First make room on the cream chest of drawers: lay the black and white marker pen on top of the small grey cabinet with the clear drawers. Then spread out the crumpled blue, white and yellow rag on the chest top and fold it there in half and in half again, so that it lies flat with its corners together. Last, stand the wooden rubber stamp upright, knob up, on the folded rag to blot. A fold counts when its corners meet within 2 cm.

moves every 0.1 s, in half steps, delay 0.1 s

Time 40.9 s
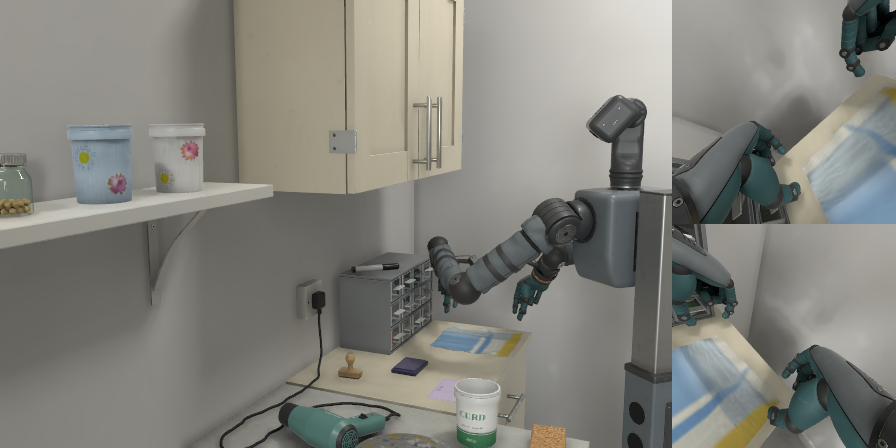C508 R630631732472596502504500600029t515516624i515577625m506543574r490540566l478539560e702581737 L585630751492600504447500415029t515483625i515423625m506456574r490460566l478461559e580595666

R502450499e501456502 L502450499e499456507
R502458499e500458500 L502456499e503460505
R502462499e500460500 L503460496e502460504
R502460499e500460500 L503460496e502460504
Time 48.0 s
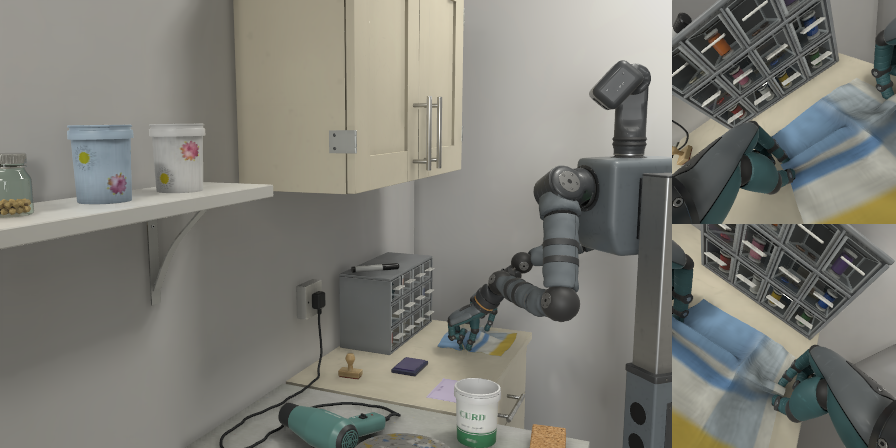C508 R607645743495599489409500541003t515533625i516560625m506543574r490540566l478539560e693572728 L586645701505599511588500453000t515463625i517446626m506456574r490460566l478461559e622594618

Rt500506500i501495500 Lt500498499
Ri500495500 Lt500495498i500503499
Rt500505500i501494500 Lt501491497i501508498m500500499r500500499l501500499
Rt500506500i501494499 Lt501486496i502511496m500500497r500500497l501500497
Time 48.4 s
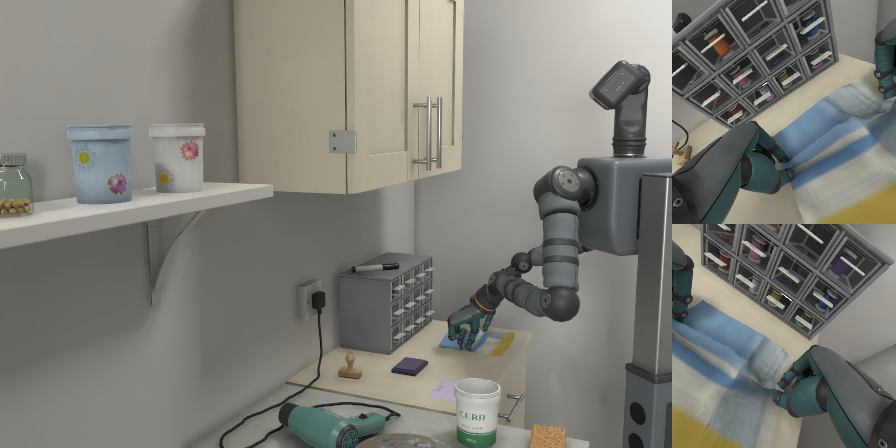C508 R607645743495599489409500541000t515538625i516555626m506543574r490540566l478539560e693572728 L586645701505599511588500453000t515463625i516447626m506456574r490460566l478461559e622594618

Rt500507499i501493498
Rt500504499i500496499 Lm500500497r500500497
Rt500508497i501491497m500500499r500500499l501500499 Lm500500497r500500497l501499497
Rt501512496i502487496m500500497r500500497l501500497 Lt501488496m500500497
Ri502487496 Lm500500497r500500497
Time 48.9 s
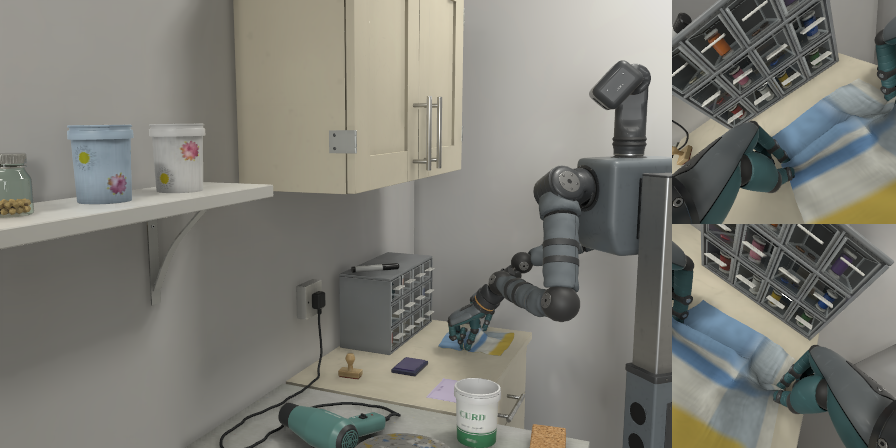C508 R607645743495599489409500541000t515539625i516554626m506543574r490540566l479539560e693572728 L586645701505599511588500453000t515461625i517447626m506456570r490460562l479461556e622594618

Rt501513496m500500497r500500497l501500497 Lm500500497r500499497l500500498
Rm500500497r500500497l501500497 Lm500500497l500500498
R504502500m500500497 L501500497m500500497r500499497l500500498
R503482501m500500497r500500497l500500498 L499482498m500500497l500499498
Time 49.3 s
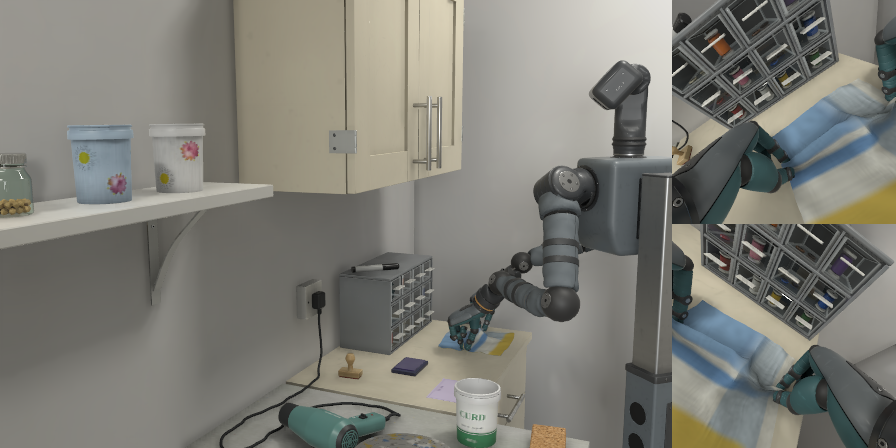C508 R607645743495599489409500541000t515539625i516553626m506543570r490540562l479539556e693572728 L586645701505599511588500453000t515461625i517447626m506456566r490459559l479460553e622594618

R499458503m500500497r500500497l500500498 L496458500m500499498r500499498
R494436505501500502500i502488496m500500497l500500498 L492438502501500502500m500499498
R488426508502500504500m500500497r500501497l500501498 L487430504502500504500r499498499l500499500
R479424512503500507500m500500497 L478426510503500507500
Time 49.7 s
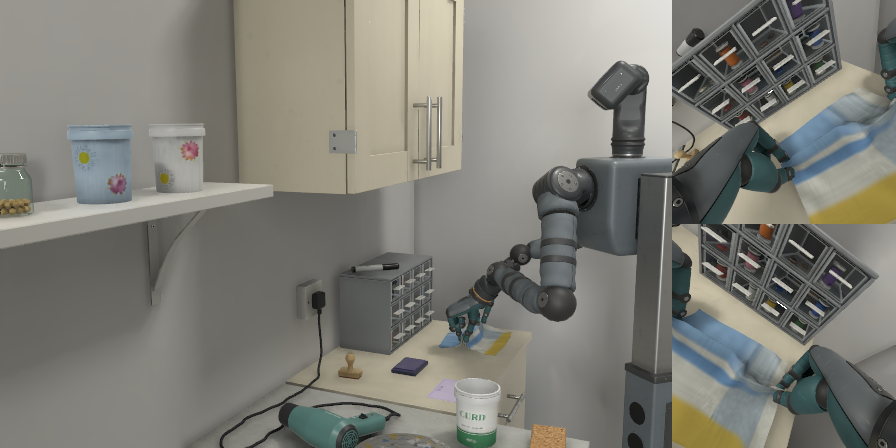C508 R606637744495599489409500541000t515539626i516553626m506543566r490540559l479539553e694569731 L584637701505599510588500453000t515461625i517447626m506455563r490458556l479459551e620594618

R471426514504500509500m500501498 L469426515504500509500l500499500
R471436514506500513500r500501499l500501499 L471436514506500513500e464502517
R480454510508500516500m500501499 L480454510508500516500e481498507
R508494498509500518500m500501499l500501499 L505494497509500518500
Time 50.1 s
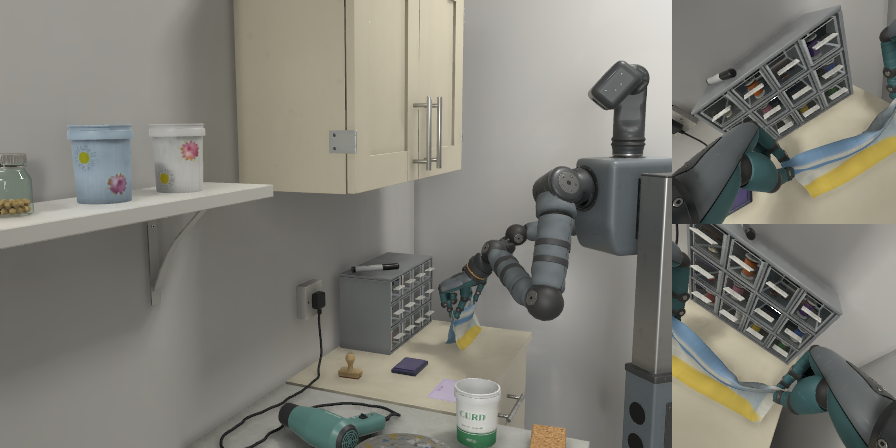C508 R600622748488599493409492541000t515538626i516553626m506544563r490541557l479540552e694563734 L578622704499599514588508453000t515461625i517447626m506455562r490457556l478458551e614594621

R532530484507500519500r499501499l500501499 L533532486509500518500
R547548477507500519500 L547548477509500518500
R549548477509500518500r499501499l500501500 L547548477509500518500e558480459
R547550477509500518500 L545550478509500518500e534478464
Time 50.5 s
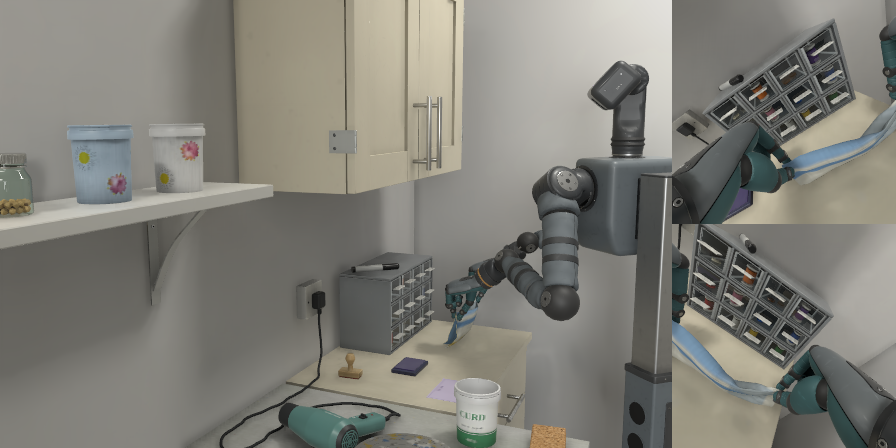C508 R604625746475597499411477540000t515538626i516553626m506545563r490542556l478541551e704571733 L582625702486597520586522454000t515461625i517447626m506455562r490457556l478458551e624592615

R544548477509500518500 L545550478509500518500e521480470
R545546478508500516500r500501500 L545546478508500516500e514484478
R545544478507500514500 L545540478508500516500e506488486
R540536481506500513500 L540534481507500514500e498492492
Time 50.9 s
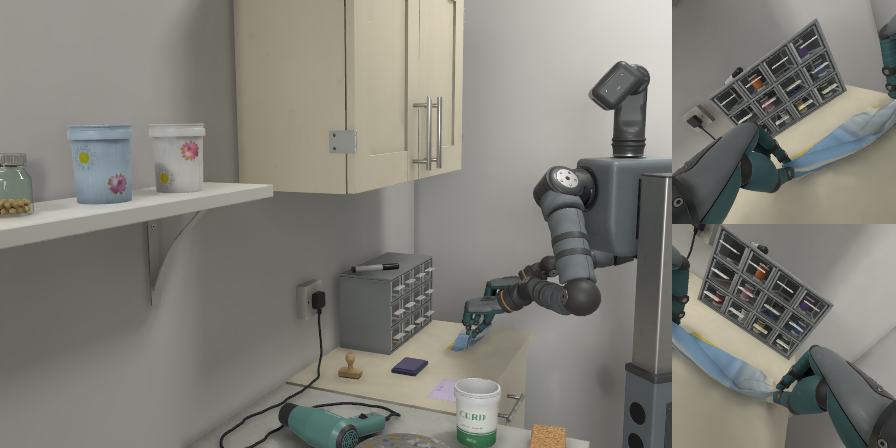C508 R613635741462593505415464538000t515538626i516553626m506545563r489543556l478542551e717584724 L591636698473593526582536456000t515461625i517447626m506455562r490457556l478458551e630587607

R536530483505500511500 L534528484505500511500e492496497
R533524486504500509500 L531524485504500509500e491500500
R527520487503500507500 L525520488503500507500e499502503
R516512492 L514510493
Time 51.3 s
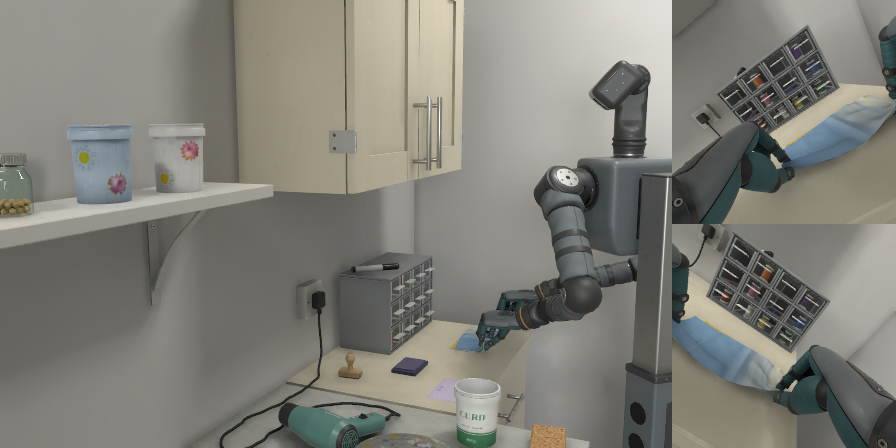C508 R621642738455589509418455537000t515538626i516553626m506545563r490543556l478542551e725591714 L599642694465589531578545458000t515461625i517447626m506455562r490457556l478458551e629586606

R505504497501500502500 L505502497
hold
hold
hold
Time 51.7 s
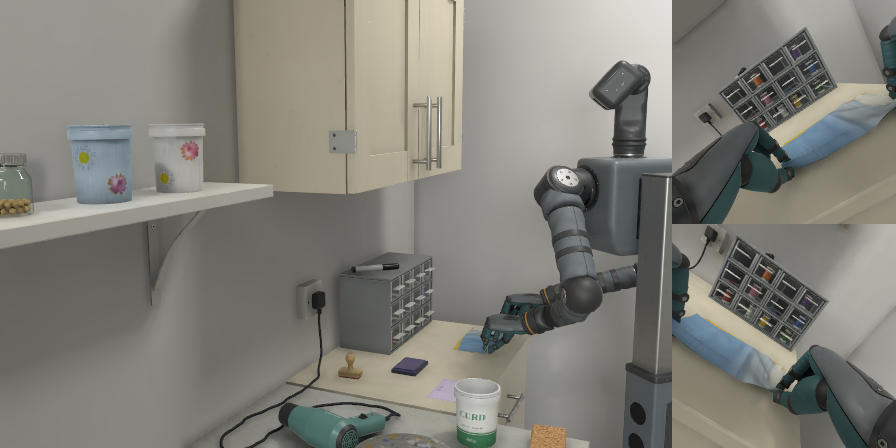C508 R622644737453588509419453536000t515538626i516553626m506545563r490543556l478542551e727593712 L600644693464588531578547458000t515461625i517447626m506455562r490457556l478458551e630586606

hold
R499498498
R497498499
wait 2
R500496500 L499496498
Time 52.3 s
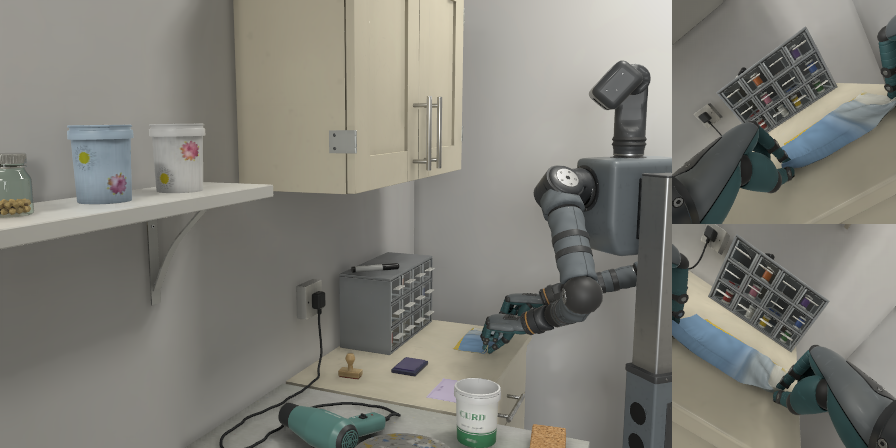C508 R622644737453588509419453536000t515538626i516553626m506545563r490543556l478542551e726593712 L600644693464588531578547458000t515461625i517447626m506455562r490457556l478458551e630586606

R493482503498500496500 L492482502498500496500
R484468508496500491500 L483468506496500491500
R477458511494500487500 L477460511494500487500
R470454512493500486500 L471454514494500487500
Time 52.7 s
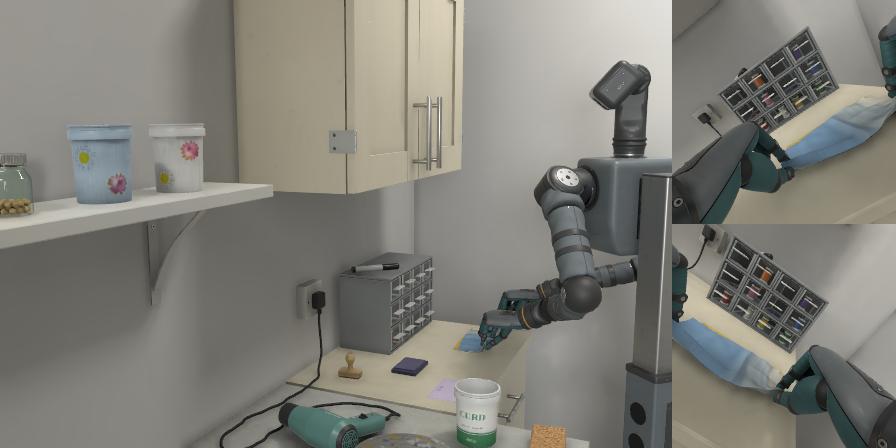C508 R620640738456589508418456537000t515538626i516553626m506545563r490543556l478542551e725590716 L599640694467590530579543457000t515461625i517447626m506455562r490457556l478458551e628586605

R465452515492500484500 L466450516492500484500
R462450518491500482500 L461450516491500482500
R459450520492498479500 L458452518490500480500e434510525
R454454520492498479500 L455456522491500482500e430510534
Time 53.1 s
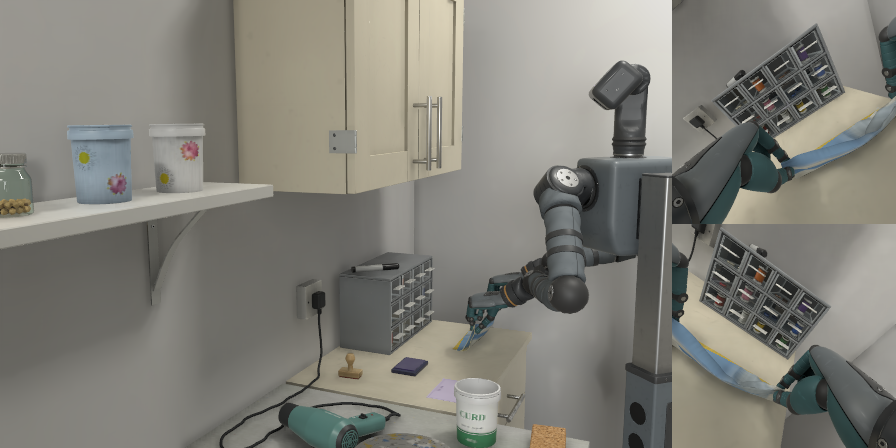C508 R613630741467594502413469539000t515538626i516553626m506545563r490543556l478542551e716579729 L591630698478595524584531455000t515461625i517447626m506455562r490457556l478458551e621586607

R454462520492500484500 L457464521492500484500e437508535
R458470518492502488500 L460472519494500487500
R467476514496500491500 L466476516496500491500
R473480513497500495500 L473482513497500493500
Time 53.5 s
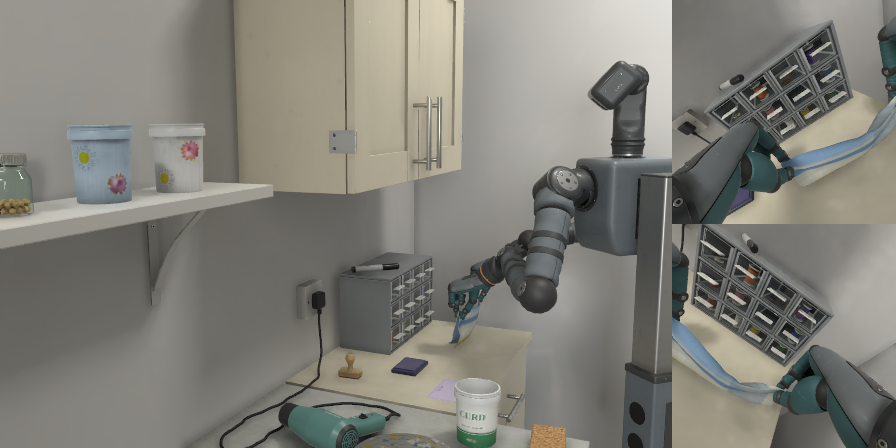C508 R603622746480598496410483540000t515538626i516553626m506545563r490543556l478542551e701567735 L582622702490598518587518453000t515461625i517447626m506455562r490457556l478458551e607588614

R486488507 L486490507
hold
R504498498
hold
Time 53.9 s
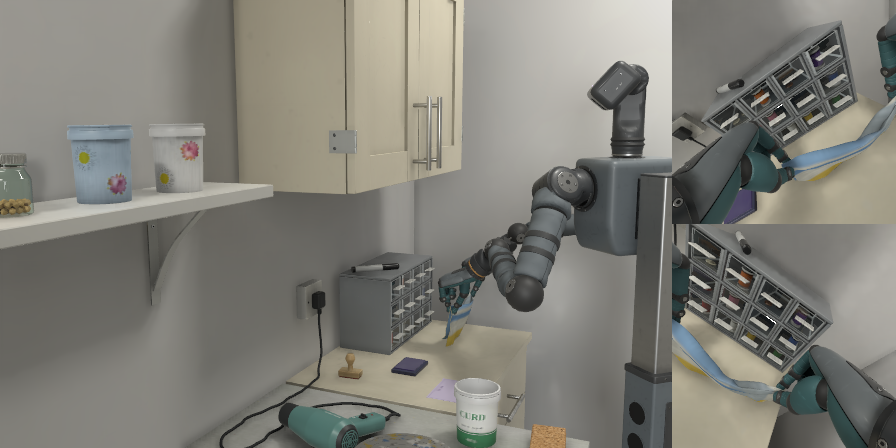C508 R599620748483598495410486540000t515538626i516553626m506545563r490543556l478542551e696564735 L578620705493598516587514453000t515461625i517447626m506455562r490457556l478458551e603588618

hold
hold
R504500498
L502500499
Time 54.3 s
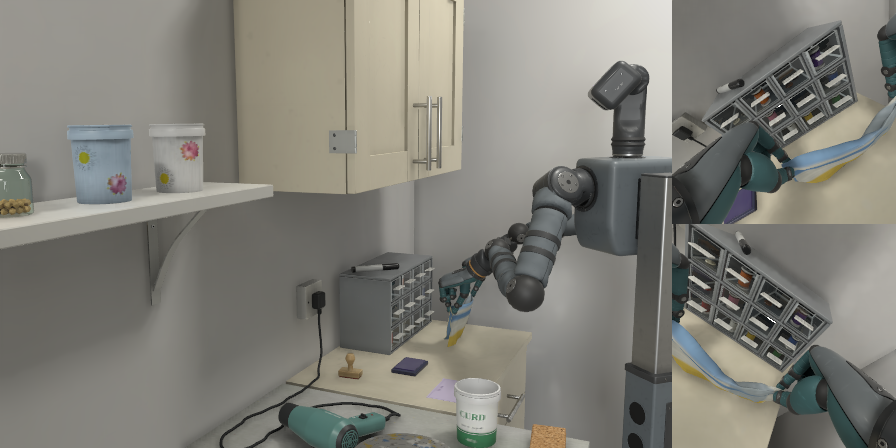C508 R599620748482598495410486541000t515538626i516553626m506545563r490543556l478542551e696564735 L578620704493598516587514453000t515461625i517447626m506455562r490457556l478458551e603588617

hold
R504500498
hold
hold
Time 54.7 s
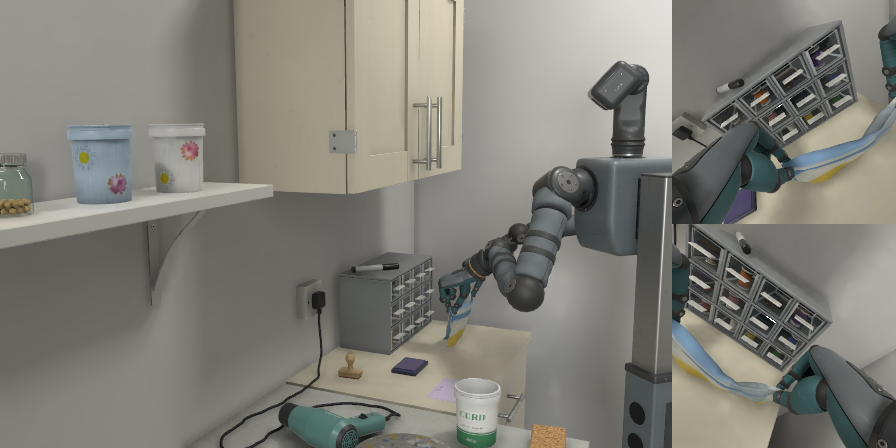C508 R599620748482598495410486541000t515538626i516553626m506545563r490543556l478542551e696564735 L578620704493598516587514453000t515461625i517447626m506455562r490457556l478458551e603588617

hold
R514512493 L514514493
R523528489501500502500 L523528489501500502500
R523538489502500504500 L522538490502500504500
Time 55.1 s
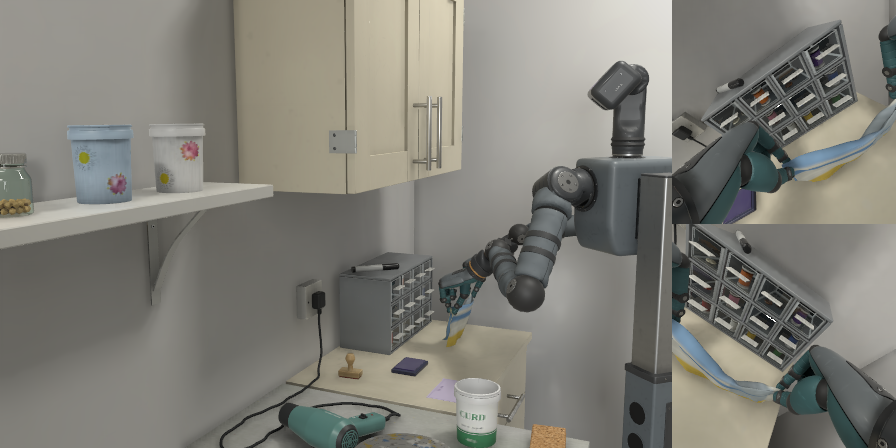C508 R600621748482598495410486541000t515538626i516553626m506545563r490543556l478542551e697565735 L579621704493598516587514453000t515461625i517447626m506455562r490457556l478458551e604588617

R518542491503500505500 L516542492503500505500
R519544489503500505500 L518544491503500507500
R525542488503500507500 L524542486503500507500e532500484
R532540484504500509500 L534540484504500509500e537498484
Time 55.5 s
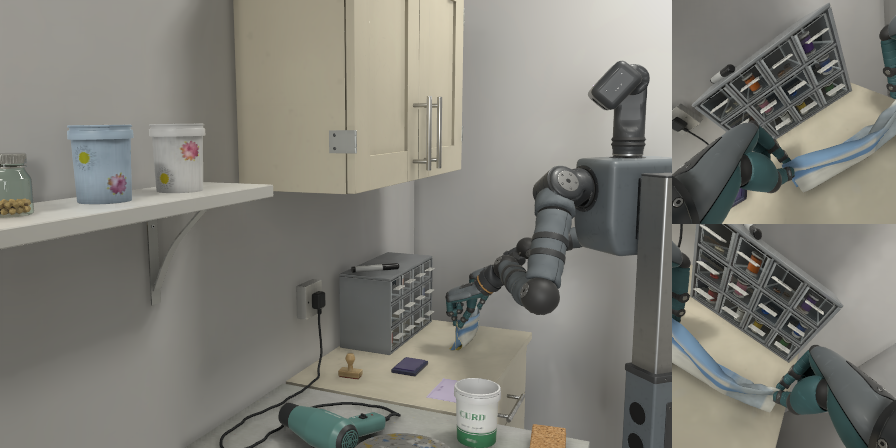C508 R604630746479598497410482540000t515538626i516553626m506545563r490543556l478542551e701571733 L582631702489598518587518453000t515461625i517447626m506455562r490457556l478458551e611589614

R536538483504500509500 L538538482504500509500
R536532483504500509500 L536534483504500509500
R534530484504500509500 L534530484504500509500
R532526484504500509500 L532526484504500509500
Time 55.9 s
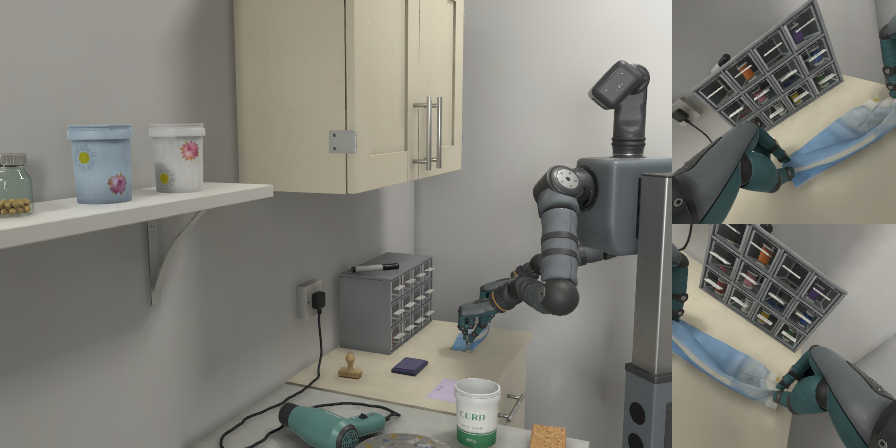C508 R611639742473596500412475540000t515538626i516553626m506545563r490543556l478542551e710579728 L589639699483596521585525454000t515461625i517447626m506455562r490457556l478458551e620588610

R529522486504500509500 L527522487503500507500
R518512491 L519512493
R507504497 L507504497501500502500
hold
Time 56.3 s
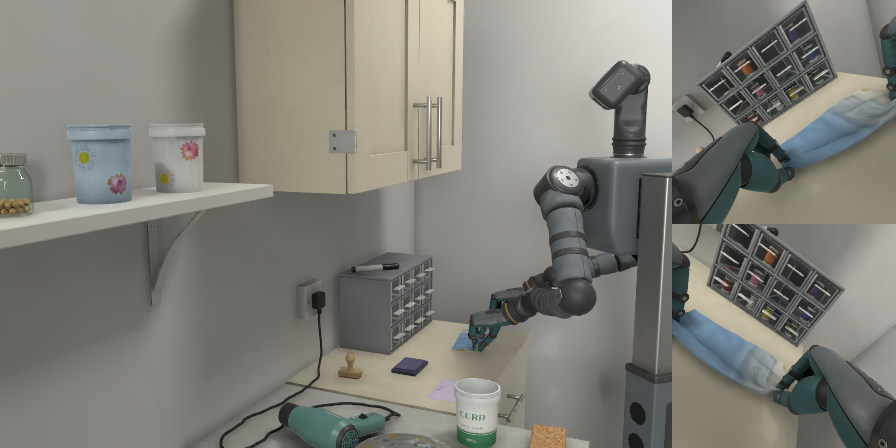C508 R616643740467595503413469539000t515538626i516553626m506545563r490543556l478542551e716585723 L594643696478595524584530455000t515461625i517447626m506455562r490457556l478458551e627588608

hold
hold
L502498499
L502496499
R499498498
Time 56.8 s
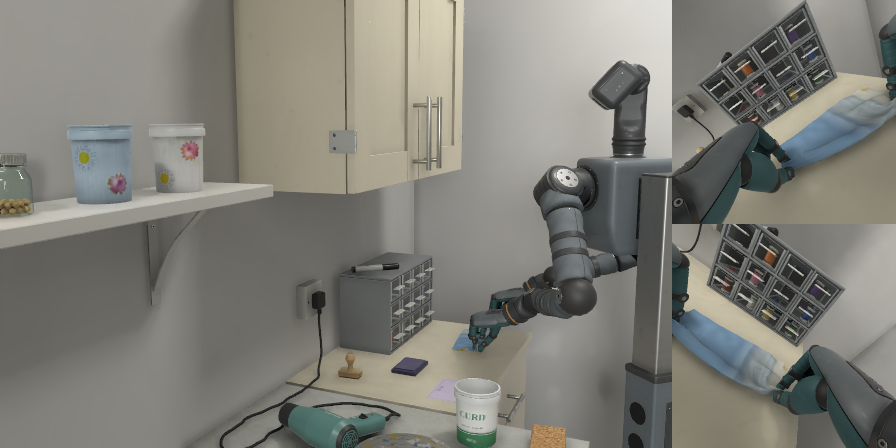C508 R616643740468595503413469539000t515538626i516553626m506545563r490543556l478542551e716585723 L594644696478595524584531455000t515461625i517447626m506455562r490457556l478458551e627588608

hold
L502498499
hold
hold
R505500497502500504500 L509500496502500504500
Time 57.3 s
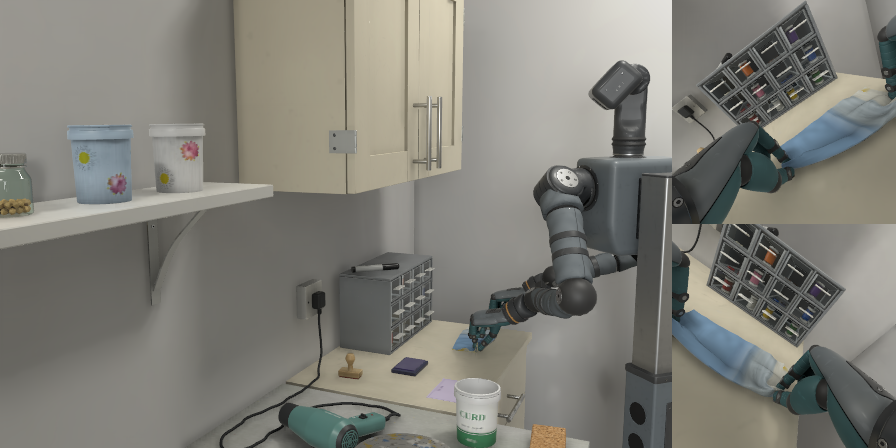C508 R616643740468595503413469539000t515538626i516553626m506545563r490543556l478542551e716585723 L594643696478595524584531455000t515461625i517447626m506455562r490457556l478458551e627588608

R509500496503500507500 L514502493503500507500
R511500495504500509500 L518502491504500509500e511496495
R510500497504500509500 L518500491504500509500e502498495
hold
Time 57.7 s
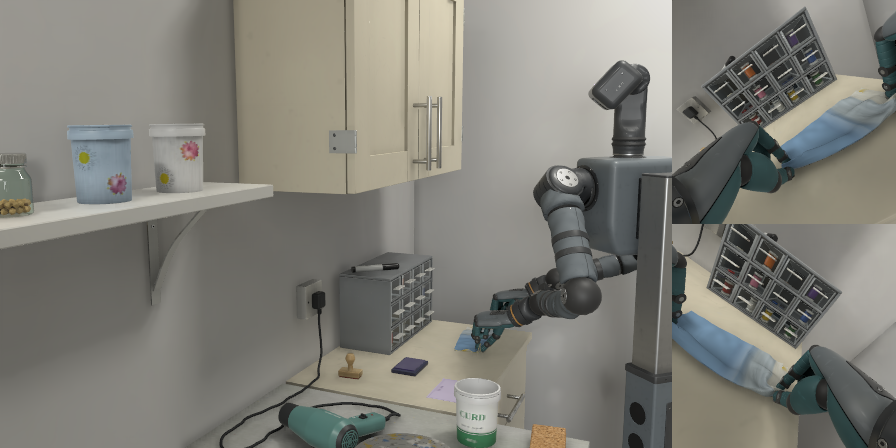C508 R617643739464593505414465538000t515538626i516553626m506545563r490543556l478542551e718587720 L596643695474593526582535455000t515461625i517447626m506455562r490457556l478458551e630587607

L504500498
hold
hold
Li501511496
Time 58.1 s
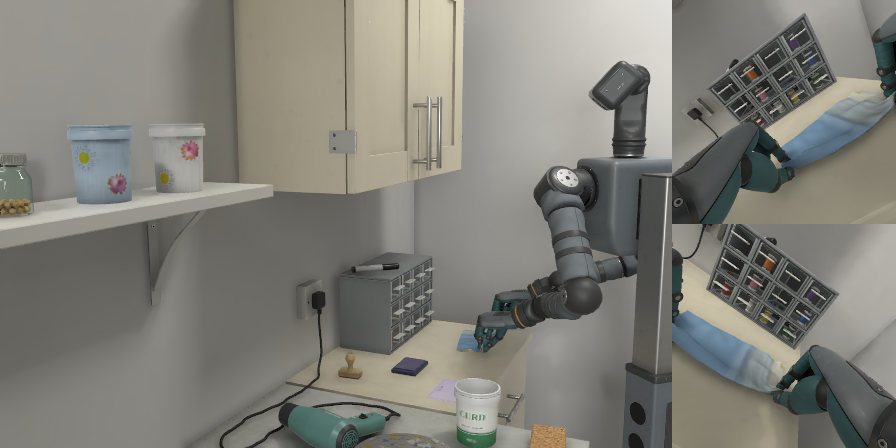C508 R617643739462592505415463538000t515538626i516553626m506545563r490543556l478542551e719588719 L597643695472592527582537456000t515461625i517447626m506455562r490457556l478458551e630587607

Rt501507497i501495498m500499503r500499502l500499501 Lt500498499i499501499m500501503r500501502l500501501
Rt500494499i499511501m500498507r500499503l501498505 Lt500516501i498483501m500502507r500501504l501501502
Rt500485499i499515500m500499507r500498508l501497506 Lt500528500i498471500m500503508r501503507l501502507
Rt500485499i498522500m500500506r500498507l501498506 Lt500529500i499476500m500500508r500502508
Ri499517499m500500506 Lt500524499i500482499l500501505
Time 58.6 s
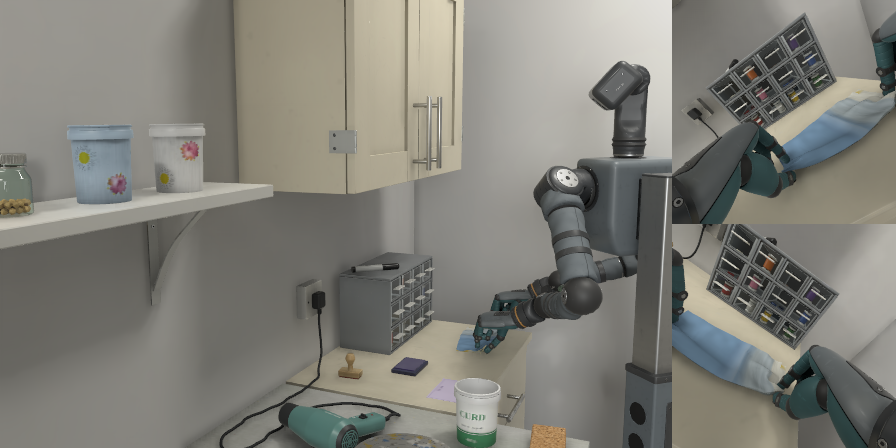C508 R617643739462592505415463538002t515534625i516558627m506543568r490542560l478540555e719588719 L597643695472592527582538456010t515470625i515433627m507457569r490459560l479459554e630587607

Ri500507499m500499504r500499503 Lt500521499i500493499m500499504l500501503
Rt500496500i500500499m500500502l500500502 Lt500520498
Rt500496500m500500501 Lt499520499
Lt499519499
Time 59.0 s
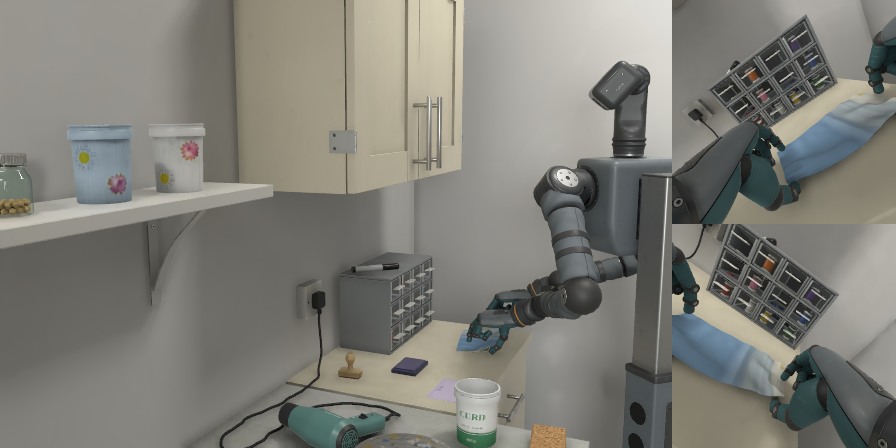C508 R617643739462592505415463538018t515524624i515572626m506543574r490540566l478539559e719588719 L597642695472592527582538456033t516484623i515416626m507457574r490460566l479461559e629587607

Rt500496501 Lt499518500
Lt499517500
Rt500496501
R505498497t499495501 L507508492t500516499
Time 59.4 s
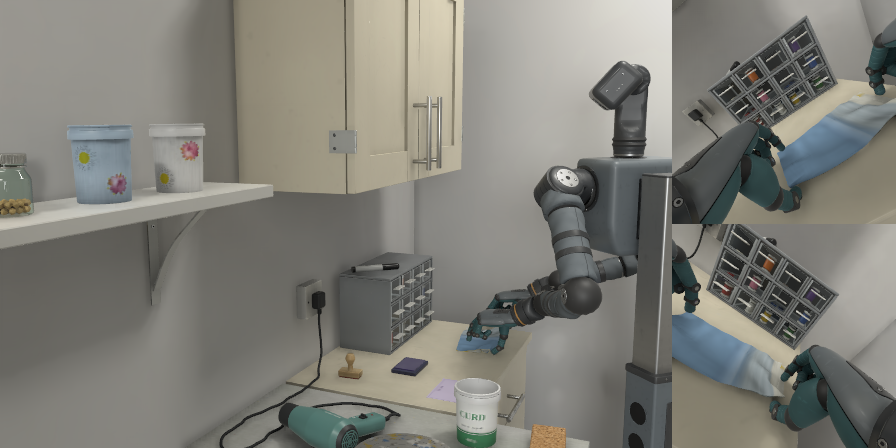C508 R617643739462592505415463538019t515524624i515571625m506543574r490540566l478539560e719588719 L597642695472592527582538456038t515489623i515416625m507457575r490460566l479461560e629587607

R508490498499500498500 L510502489499500498500
R511474499497500493500 L510486489497500493500
R510460502494500487500t499500500 L506468490494500487500t500511499
R510450502490502483500t500503499 L501452497490508485500t500496501
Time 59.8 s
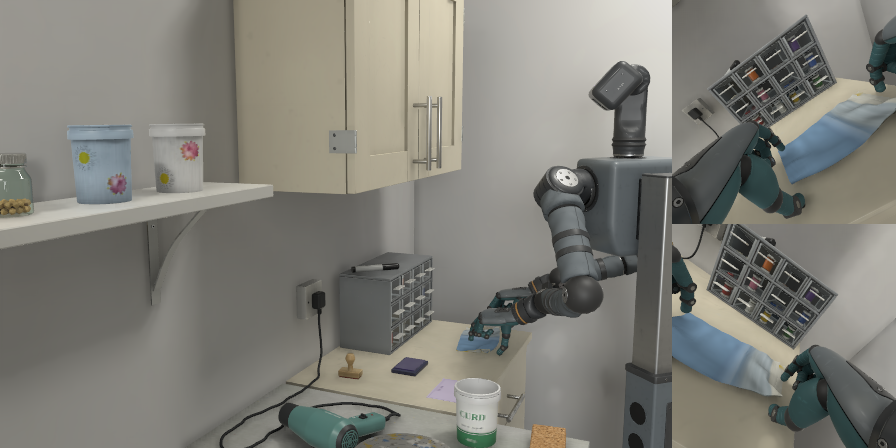C508 R618641739464593504414465538023t515519625i515571625m506543574r490540566l478539560e721587722 L598641694475593526583534455050t515501623i515416625m507457575r490460566l479461560e629586605

R510446502486504480500e493446550 L503450505488518484500t500489502
R509462500486506485500t501502500e492458535 L503466516489528492500t500488501
R508480498489508492500 L503486525493534499500
R505488497491508495500 L500494529494536501500t500496500
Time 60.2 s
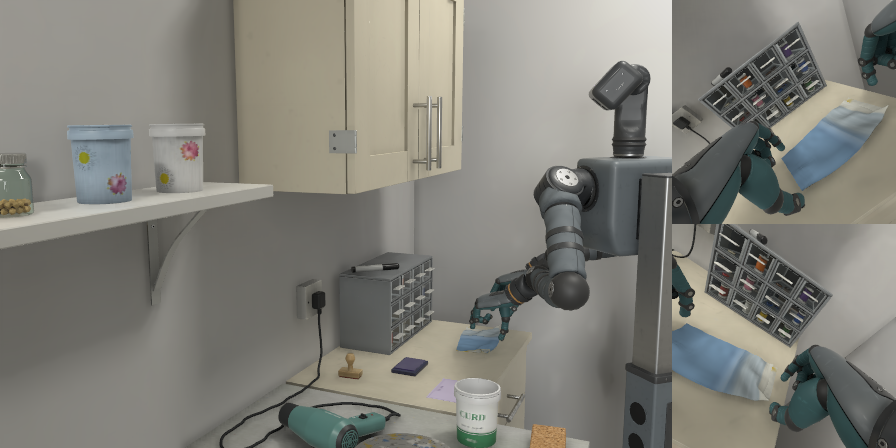C508 R621631740476597496412480543020t515522624i515571625m506543574r490540566l478539560e720577731 L599632695487597520579522443044t515495624i515416625m507457575r490460566l479461560e620583604

R504488498491508495500 L500496527495538503500
R504490498491508495500 L500496527495538503500
R506490499491508495500 L500496529493536503500
R506490499491510495500 L500494529495536503500e423480533
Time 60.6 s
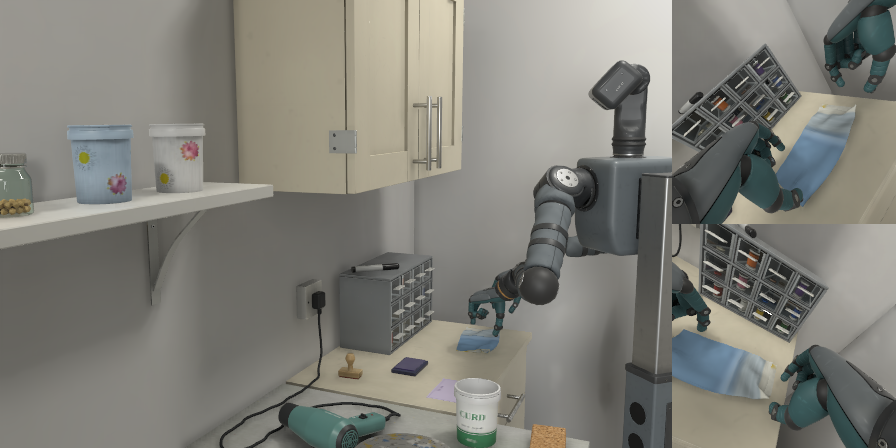C508 R622629739479597491414487550020t515522625i515571625m506543574r490540566l478539560e719576732 L599631701491598518559520422040t515491624i515416625m507457575r490460566l479461560e605581607

R506490499491510495500 L500496529495536503500
R505490497491508495500 L500496529495536503500
R506488499491508495500 L502496528494536501500
R511486499492510497500 L502496528494538501500
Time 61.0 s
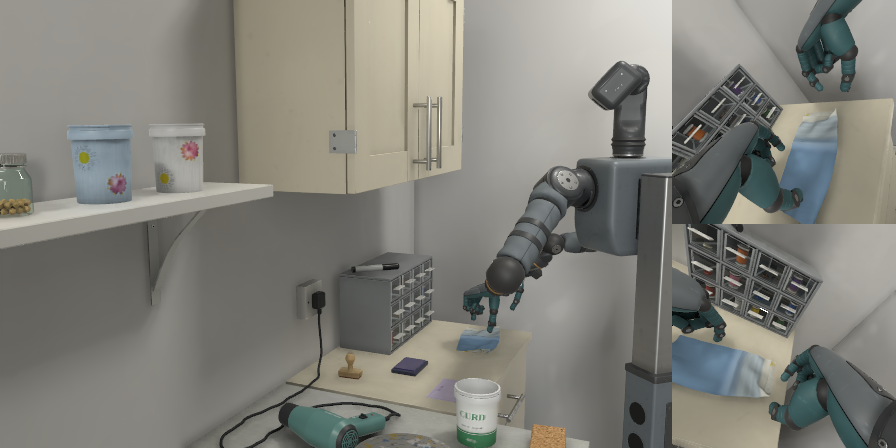C508 R623627739482597485418493557020t515522625i515571625m506543574r490540566l478539560e719575732 L599630708493599516536517408040t515491624i515416625m507457575r490460566l479461560e589576614

R515482499494512496500 L500500529494538501500
R524474499496518495500 L502504528494536501500
R534464497497524495500 L504508527491536500500
R547456495500528496500 L504514527491536500500
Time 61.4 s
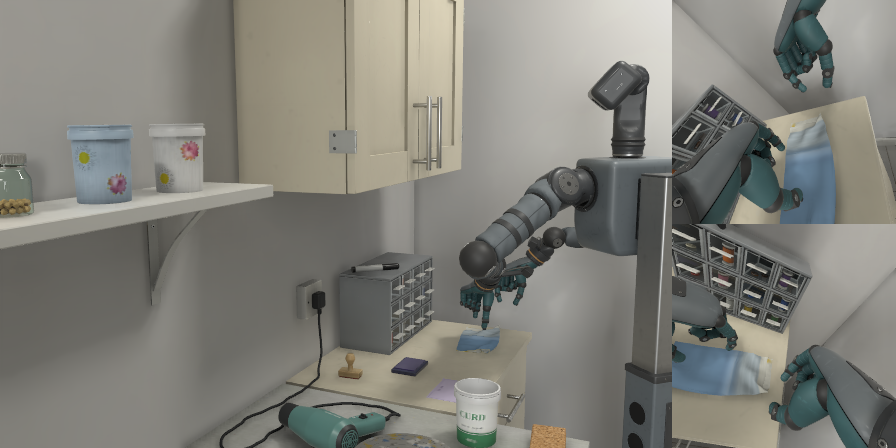C508 R625623739483597482424499565020t515522625i515571625m506543574r490540566l478539560e720574733 L599631714496599511508512401040t515491624i515416625m507457575r490460566l479461560e577569624

R556448496504532494500 L503518525490534498500
R558446496504534494500 L502522523490534498500
R555448498504532494500e515486508 L502520523490532498500
R543458497505526496500e509486509 L504514518493526499500
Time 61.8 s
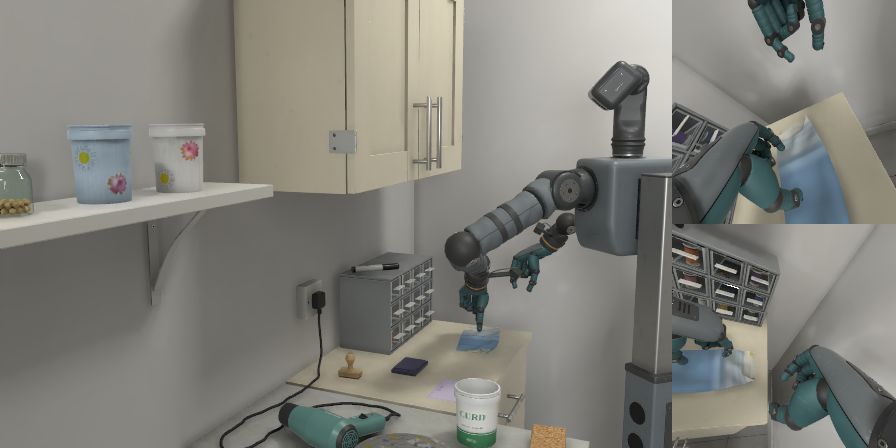C508 R636612738483598488441500581020t515522625i515571625m506543574r490540566l478539560e726574733 L599635720499600504482504402040t515491624i515416625m507457575r490460566l479461560e571566636

R532472498503518496500 L506508513496518500500
R518486496501508497500 L504504505
hold
hold
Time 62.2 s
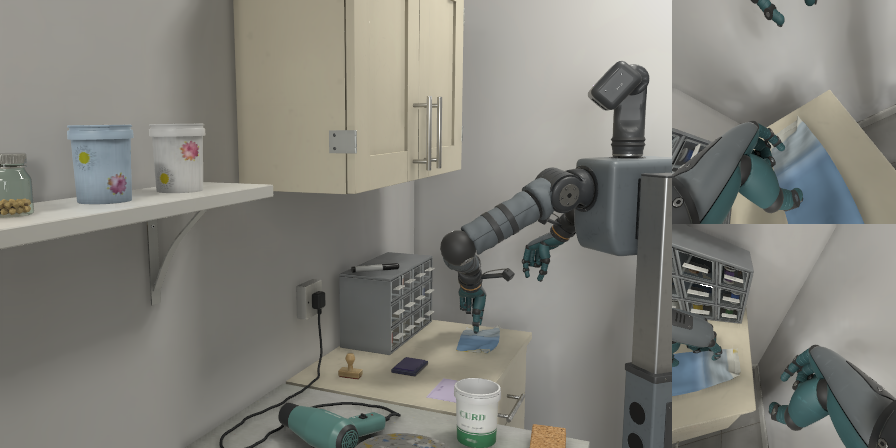C508 R643605738484598492453500589020t515522625i515571625m506543574r490540566l478539560e728572734 L600637723499600500468500405040t515491624i515416625m507457575r490460566l479461560e571567641

R502500499 L502500499500500500500
R502500499500500500500
hold
L504500498t500498500i500503500
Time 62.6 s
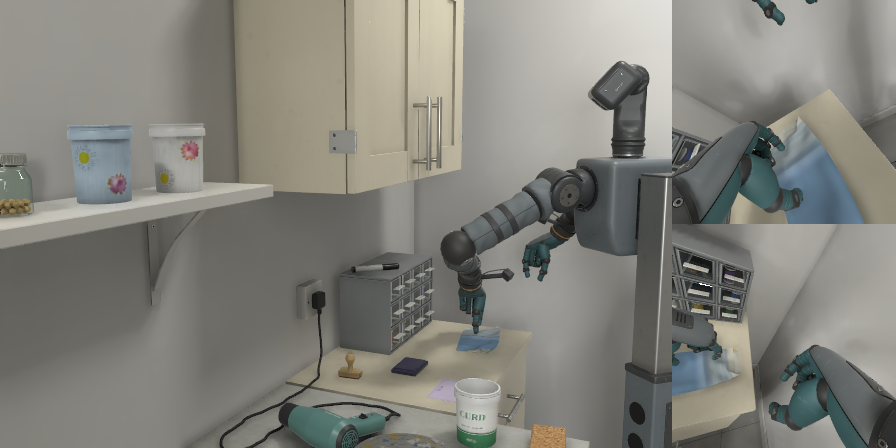C508 R643605738485598492453500588020t515522625i515571625m506543574r490540566l478539560e728572734 L600638723500600500468500405040t515491624i515416625m507457575r490460566l479461560e571567641

L505514496t500496500i500505500
L505530496502502499500t500496500
L503536496t500496500i500505500
L503530496500500500500t500496500i500505500
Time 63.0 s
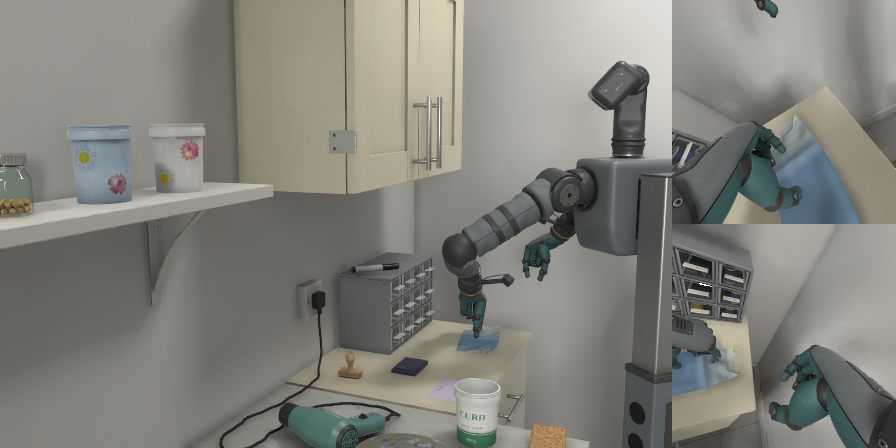C508 R643606738485598492453500588020t515522625i515571625m506543574r490540566l478539560e728572734 L600642723500600500467500406034t515488624i515420625m507457575r490460566l479461560e571568642

L504516498i500505500
Lt500496500i500505500
Lt500496500i500505500
Lt500496500i500505500
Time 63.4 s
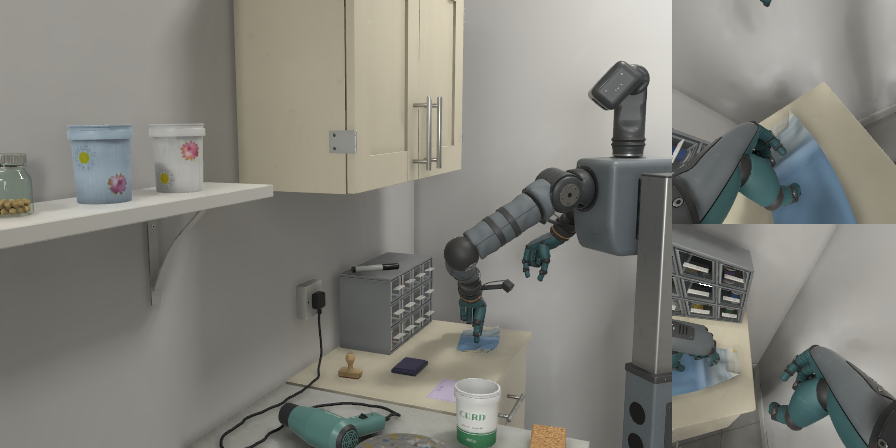C508 R643605738485598492453500588020t515522625i515571625m506543574r490540566l478539560e728572734 L600645723500600500467500405028t515484624i515425625m507457575r490460566l479461560e573570642

Lt500496500i500506500
Lt500496500i500506500
Lt500496500i500506500
Lt500496500i500506500
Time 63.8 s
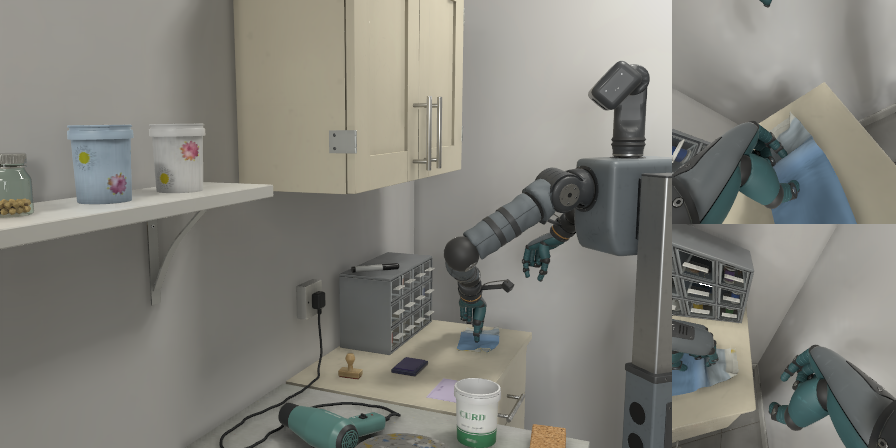C508 R643606738485598492453500588020t515522625i515571625m506543574r490540566l478539560e728572734 L600645723500600501467501405021t515480624i515431626m507457575r490460566l479461560e573570642

Lt500495500i500506500
Lt500495500i501507500
Lt500495500i501507500
Lt500495500i501507500
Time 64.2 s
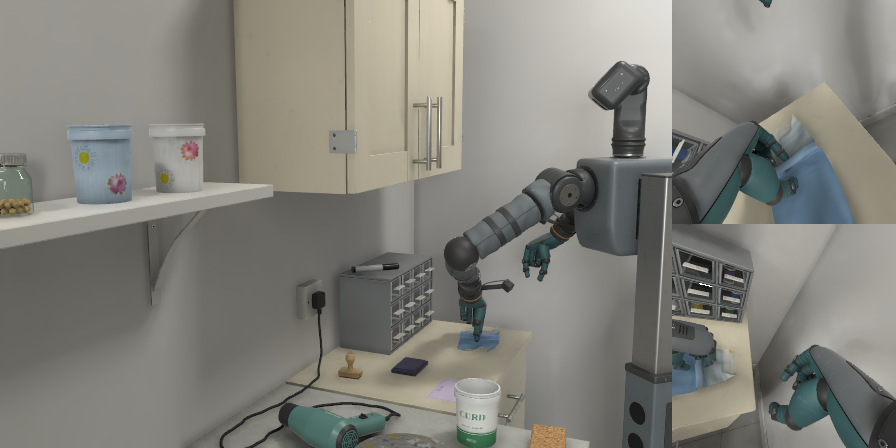C508 R643606738485598492453500588020t515522625i515571625m506543574r490540566l478539560e728572734 L600645723500600501467501405013t515475624i515437626m507457575r490460566l479461560e573570642

Lt500495500i501507500
Lt500495500i501507500
Lt500495500i501508499
Lt500495500i501508498
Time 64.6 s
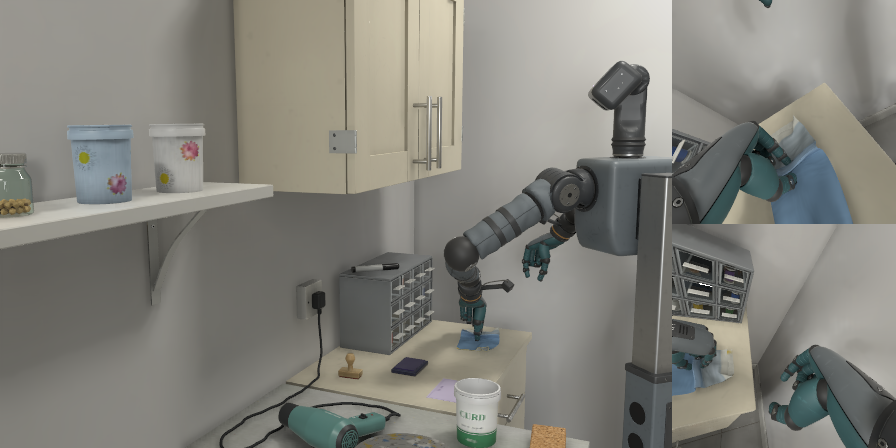C508 R643606738485598492453500588020t515522625i515571625m506543574r490540566l478539560e728572734 L600645723500600501467501405004t515470625i516444627m507457575r490460566l479461560e573570642

Lt500495500i501508498
Lt500494499
Lt500493500i500501500
Lt500492499
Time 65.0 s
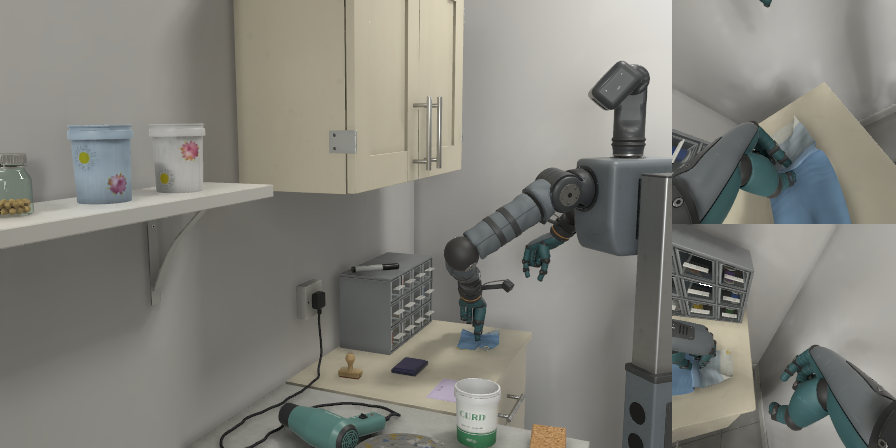C508 R643606738485598492453500588020t515522625i515571625m506543574r490540566l478539560e728572734 L600645723500600500467500405000t514467625i516448626m507457575r490460566l479461560e573570642

Lt501496499i500502499
Lt501492497i501509497m500500499l500500499
Lt502488496i502513495m500500497r500500497l501500497
hold
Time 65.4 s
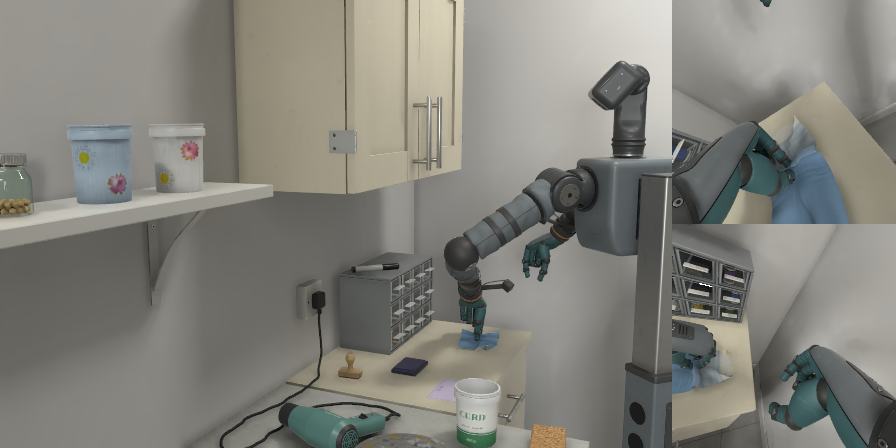C508 R643606738485598492453500588020t515522625i515571625m506543574r490540566l478539560e728572734 L600645723500600500467500405000t514464625i516448626m507457574r490460566l478461559e573570642

Li502512496m500500497r500500497l501499497
Lm500500497r500500497l501499497
Lm500500497
Lm500500497r500500497l500500498
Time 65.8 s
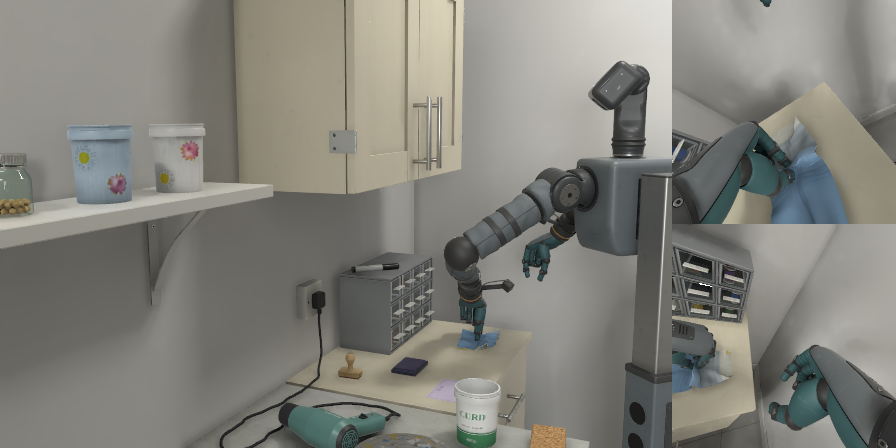C508 R643606738485598492453500588020t515522625i515571625m506543574r490540566l478539560e728572734 L600645723500600500467500405000t514465625i517449625m507457570r490460561l479460555e573570642

Lm500500497r500499497l500500498
L501490497m500500497l500500498
L503470501m500500497r500499498l500499498
L505446511m500500497r500499498
